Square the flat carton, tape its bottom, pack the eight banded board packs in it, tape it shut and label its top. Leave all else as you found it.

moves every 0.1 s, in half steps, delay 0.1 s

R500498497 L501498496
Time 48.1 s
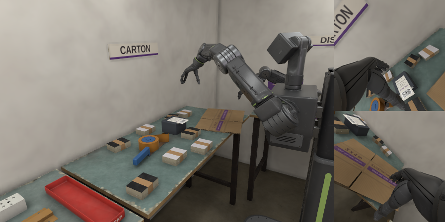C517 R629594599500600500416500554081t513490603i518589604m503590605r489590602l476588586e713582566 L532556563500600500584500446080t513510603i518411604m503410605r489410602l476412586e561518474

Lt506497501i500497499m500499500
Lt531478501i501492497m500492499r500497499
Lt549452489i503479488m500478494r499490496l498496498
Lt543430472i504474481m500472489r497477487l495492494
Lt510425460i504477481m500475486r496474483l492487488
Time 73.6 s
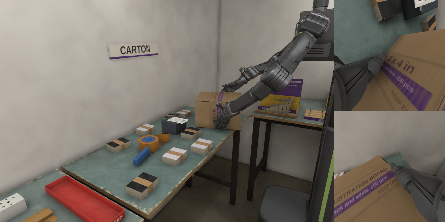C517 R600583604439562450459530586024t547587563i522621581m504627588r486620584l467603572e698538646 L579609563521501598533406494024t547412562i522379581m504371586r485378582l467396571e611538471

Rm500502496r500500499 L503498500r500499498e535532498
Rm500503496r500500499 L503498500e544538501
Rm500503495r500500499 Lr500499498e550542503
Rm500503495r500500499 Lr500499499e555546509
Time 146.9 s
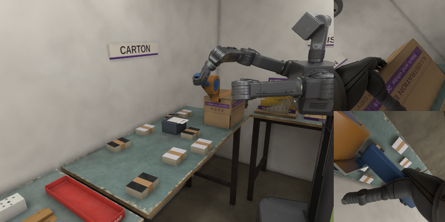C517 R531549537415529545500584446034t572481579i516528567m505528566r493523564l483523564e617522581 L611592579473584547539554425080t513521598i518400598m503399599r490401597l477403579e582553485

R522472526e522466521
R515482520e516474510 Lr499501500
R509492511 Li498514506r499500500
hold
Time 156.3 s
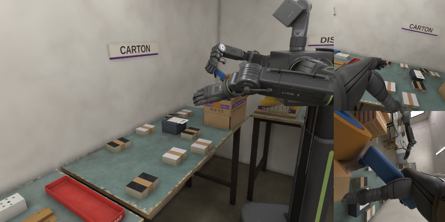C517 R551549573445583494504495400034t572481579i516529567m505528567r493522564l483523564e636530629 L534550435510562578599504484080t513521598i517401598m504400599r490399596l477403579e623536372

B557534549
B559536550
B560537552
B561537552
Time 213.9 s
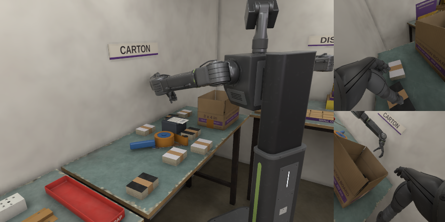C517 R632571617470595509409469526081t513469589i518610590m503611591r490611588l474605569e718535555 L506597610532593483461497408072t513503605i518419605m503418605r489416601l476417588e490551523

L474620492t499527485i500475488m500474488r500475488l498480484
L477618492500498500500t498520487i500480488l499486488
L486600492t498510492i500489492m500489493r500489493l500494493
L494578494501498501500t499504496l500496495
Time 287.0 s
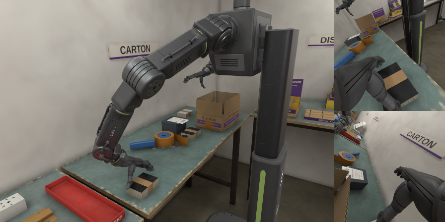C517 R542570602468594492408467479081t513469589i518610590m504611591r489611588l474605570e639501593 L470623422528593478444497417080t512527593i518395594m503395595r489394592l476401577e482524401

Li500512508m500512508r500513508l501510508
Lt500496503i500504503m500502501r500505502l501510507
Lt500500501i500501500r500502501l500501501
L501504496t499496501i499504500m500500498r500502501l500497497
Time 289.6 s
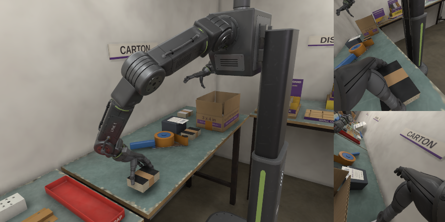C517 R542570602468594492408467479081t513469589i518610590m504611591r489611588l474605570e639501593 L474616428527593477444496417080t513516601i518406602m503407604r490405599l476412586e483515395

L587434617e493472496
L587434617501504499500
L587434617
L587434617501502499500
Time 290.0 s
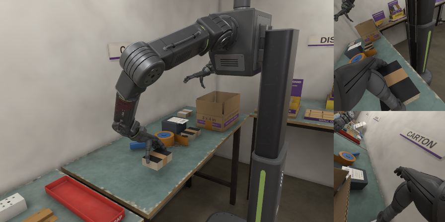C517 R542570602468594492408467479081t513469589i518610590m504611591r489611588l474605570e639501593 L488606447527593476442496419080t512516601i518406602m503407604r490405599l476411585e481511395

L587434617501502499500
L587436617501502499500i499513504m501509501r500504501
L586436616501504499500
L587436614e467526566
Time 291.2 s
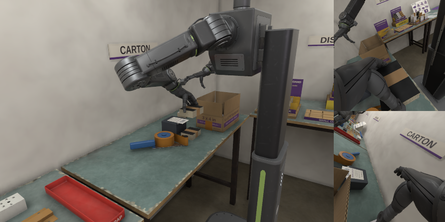C517 R542570603468594492408467479081t513469589i518610590m504611591r489611588l474605570e639501593 L529575506526593475438496422080t512516601i518406602m504407604r490405599l476413587e469524437

L586436613501504499500e513502657
L580438607
L559454577503502500500
hold
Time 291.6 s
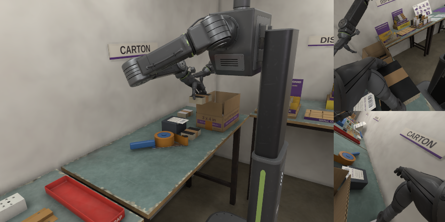C517 R542570603468594492408467479081t513469589i518610590m504611591r489611588l474605570e639501593 L542565525526593474436496423080t513516601i518406602m504407604r490406600l476414587e471524461

hold
hold
hold
hold
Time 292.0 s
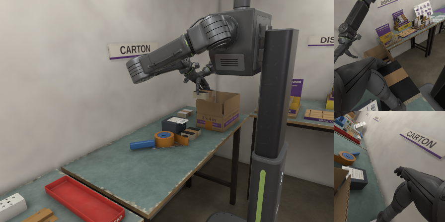C517 R542570602468594492408467479081t513469589i518610590m504611591r489611588l474605570e639501593 L545563528525593475436497423080t513516601i518406602m504407604r490406600l476414587e472523463

hold
hold
B500495500
Lt497483504i500512504r500504501l500502501 B500487500
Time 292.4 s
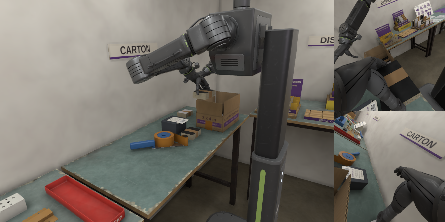C517 R542570603468594492408467479081t513469589i518610590m504611591r489611588l474605570e640501594 L545563528526593475436497423080t513516601i518406602m504407604r490406600l476414587e472523464

B500478500
B500469501
B500461501
B499455501
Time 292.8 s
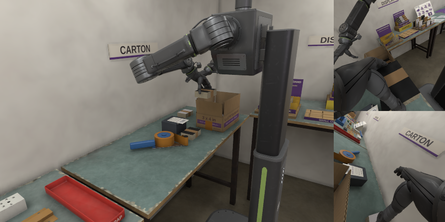C517 R548570611468594492408467479081t513469589i518610590m504611591r489611588l474605570e647501604 L551563536526593475436497423080t512516601i518406602m504407604r490406599l475415588e480523474

B499450501
B500446501
B500443501
B500442501
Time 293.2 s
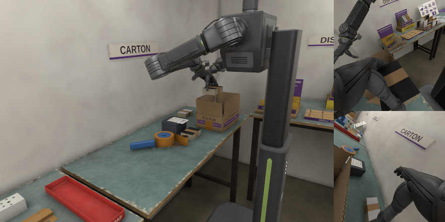C517 R562570629468594492408467479081t513469589i518610590m504611591r489611588l474605570e661501623 L564563554526593475437497423080t512516601i518406602m504407604r490406599l475415588e494523492

B499442501
B499444501
B500447501
L500498494 B500452501
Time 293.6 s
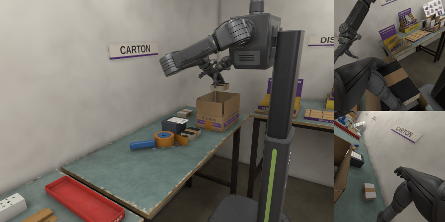C517 R576570649468594492408467478081t513469589i518610590m504611591r489611588l474605570e675501643 L580563575526593475437497423080t512516601i518406602m504407604r490406599l475415588e508523511

Lt498484504i499511504r501503501l501500500 B500457501
B500464501
B500472501
B499481501
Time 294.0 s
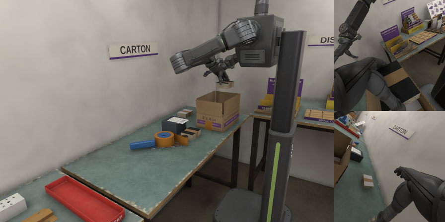C517 R586570664468594492408467478081t513469589i518610590m504611591r489611588l474605570e684501656 L590563589526593475437497422080t512516601i518405602m504407604r490406599l476415587e518523524

B500490500
hold
Lt498484503r500503502l501502501
hold
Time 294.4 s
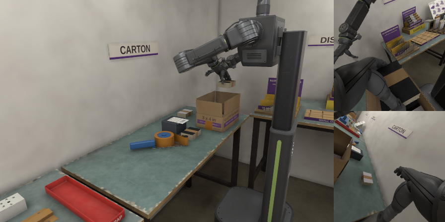C517 R589570666468594492408467478081t513469589i518610590m504611591r489611588l474605570e685501658 L592563592526593475437497422080t512516601i518405602m504407604r490406599l476415587e519523526

hold
Lt498485503r500507502
hold
hold
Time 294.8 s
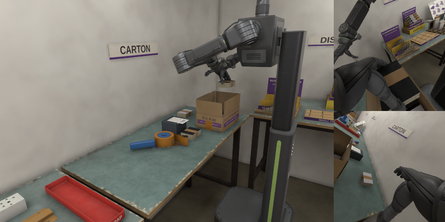C517 R588570666468594492408467478081t513469589i518610590m504611591r489611588l474605570e685501658 L592563592526593475437497422080t513515601i518405601m504406603r490405600l476416588e519523526

hold
hold
hold
hold
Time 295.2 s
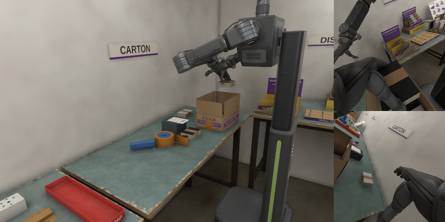C517 R588570666468594492408467478081t513469589i518610590m504611591r489611588l474605570e685501658 L592563592526593475437497422080t513515601i518405601m504406603r490406600l476416588e519523526

hold
L506536500
L510576498
L516606498t496486503i499512504r500505502
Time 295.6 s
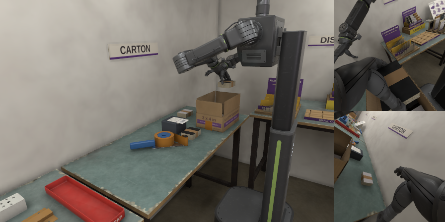C517 R588570666468594492408467478081t513469589i518610590m504611591r489611588l474605570e685501658 L592566592526593475437497422080t513515601i518405601m504406603r490406600l476416588e521526526

L516616498
L518618498
L518620498
L518620498
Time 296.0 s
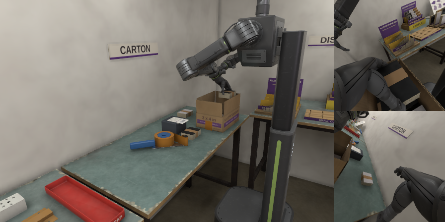C517 R588570666468594492408467478081t513469589i518610590m504611591r489611588l474605570e685501658 L595585592526593475437497422080t512516601i518405601m504407603r490406600l476416588e526536526

L517618497e540548505
L513614498e540542508
L510606498
L507586498
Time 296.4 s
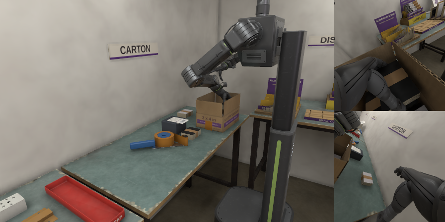C517 R588570666468594492408467478081t513469589i518610590m504611591r489611588l474605570e685501658 L597605593526593475437497423080t512516601i518405601m504407603r490406600l476416588e533543526

L503564497
L500538497
L500518497
hold
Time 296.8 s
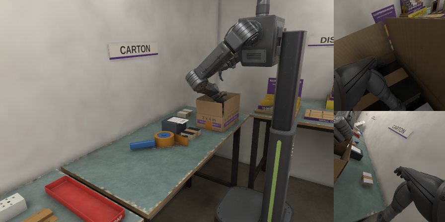C517 R588570666468594492408467478081t513469589i518610590m504611591r489611588l474605570e685501658 L598615593526593475437497422080t512516601i518405601m504407603r490406600l476416588e536547527

hold
Lt497486503i499510503l501502501
hold
Lt500492502i499505502m500504501r500503501l501501500
L500496497t499500500i500499500m500501500r500500501l500499500
L500488497t500501499m500499499r500499499l500498499
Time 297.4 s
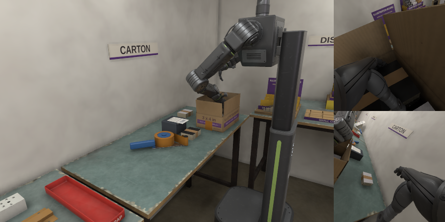C517 R588570666468594492408467478081t513469589i518610590m504611591r489611588l474605570e685501658 L598616593526593476437497422080t513516601i518404601m504406603r490405599l476417589e536547526

L497476494t499502499i500500499m500499499r500499499
L494454492t499502499i500499499m500498499r500499498l500497499
L490430487t498502498i500497498m500498498r500497498l500497499
L487400490t501505497i500494496m500494495r500494496l501492494
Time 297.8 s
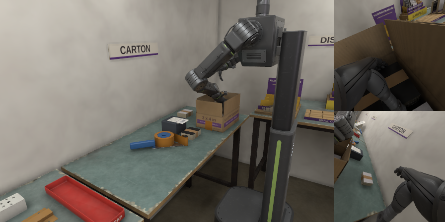C517 R588570666468594492408467478081t513469589i518610590m504611591r489611588l474605570e685501658 L597611592526593475437497422080t512519599i518403600m504403602r490403598l475415587e534544525

L484372493t500503497i500496497m500495496r500496498l501487491e450444497
L483352497i500498498e448434502
L483342500m500499500e451428508
L476350493500500500500i500501500e453428499
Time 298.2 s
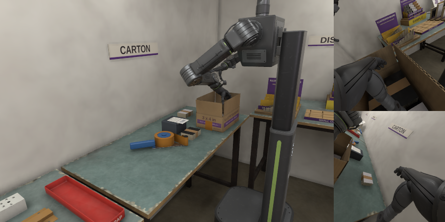C517 R588570666468594492408467478081t513469589i518610590m504611591r489611588l474605570e685501658 L594590592526594476437497422080t512522596i518399597m504399598r490399595l476403579e525535525

L463368478501500504500
L438404454506500508500
L414442428510500515500
L392474410515498520500
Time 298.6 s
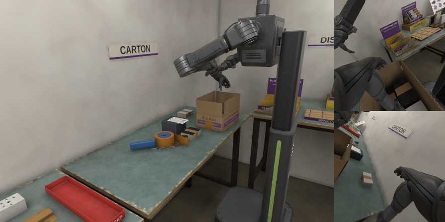C517 R588570666468594492408467478081t513469589i518610590m504611591r489611588l474605570e685501658 L587570588523595478438497422080t512522596i518400597m504398598r490399595l476402578e518524517

L381492399516498521500
L375500393517498522500
L375502393516498524500
L375502393517498525500
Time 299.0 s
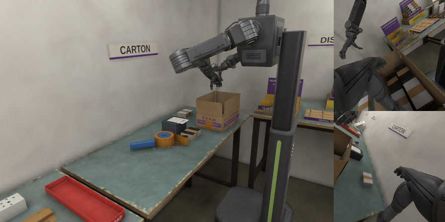C517 R588570666468594492408467478081t513469589i518610590m504611591r489611588l474605570e685501658 L568569572511599488439497421080t512522596i518400597m504398598r490399595l476402578e515516490

L375502393517498525500
L374504392516498524500
L372504391516498524500
L384516399515498522500
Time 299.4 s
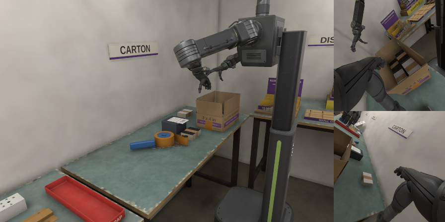C517 R588570666468594492408467478081t513469589i518610590m504611591r489611588l474605570e685501658 L547569555498600498441497420080t512522596i518400597m504398598r490399595l476402578e523507465

L399538414513498521500
L427572438510498515500
L455610463
L481638482e485542530
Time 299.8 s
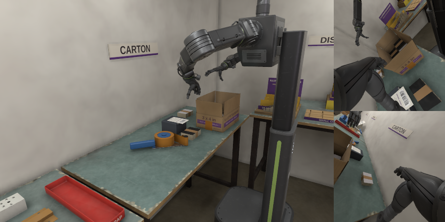C517 R588570666468594492408467478081t513469589i518610590m504611591r489611588l474605570e685501658 L531577543488599505442497419080t512522596i518400597m504398598r490399595l476402578e529504456

L494654492
L500654497
L503646497
L503628497
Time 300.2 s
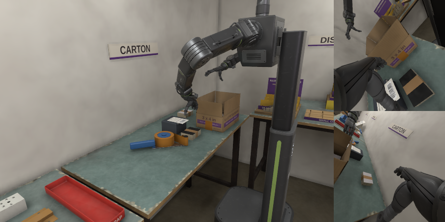C517 R588570666468594492408467478081t513469589i518610590m504611591r489611588l474605570e685501658 L529601541488599506442497419080t512522596i518400597m504398598r490399595l476402578e526514464

L504606496
L503576497
hold
L501518499
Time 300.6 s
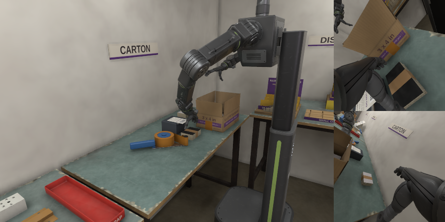C517 R588570666468594492408467478081t513469589i518610590m504611591r489611588l474605570e685501658 L529618541487599506442497419080t512522596i518400597m504398598r490399595l476402578e526523469

hold
hold
hold
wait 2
L500498500
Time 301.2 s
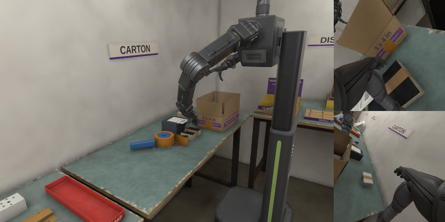C517 R588570666468594492408467478081t513469589i518610590m504611591r489611588l474605570e685501658 L529620541487599505442497419080t512522596i518400597m504398598r490399595l476402578e527523469

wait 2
L501514499
L501528499
L501538499
L500536497
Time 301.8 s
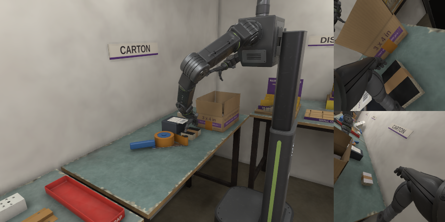C517 R588570666468594492408467478081t513469589i518610590m504611591r489611588l474605570e685501658 L529622541487599506442497419080t512522596i518400597m504398598r490399595l476402578e527526471

L500524497
L500512497
hold
hold
